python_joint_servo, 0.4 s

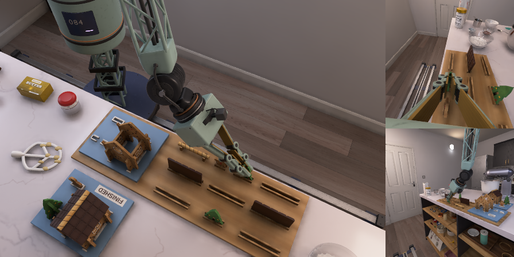R joints -29 55 101 -53 -27 27, 843 585 62, 36 61 -71, 86 -51 0, 7. Torso joints 258. Base. Camera 1246 427 892, -55 2 -84, 4 100 0
arm.servo_j([-0.503, 0.957, 1.766, -0.929, -0.463, 0.479])
arm.gripper.move(0.007)
torso.move(0.258)
base.move(0.000, 0.000, 0.000)

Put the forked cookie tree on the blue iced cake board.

arm.servo_j([-0.503, 0.914, 1.773, -0.991, -0.442, 0.547])
arm.gripper.move(0.008)
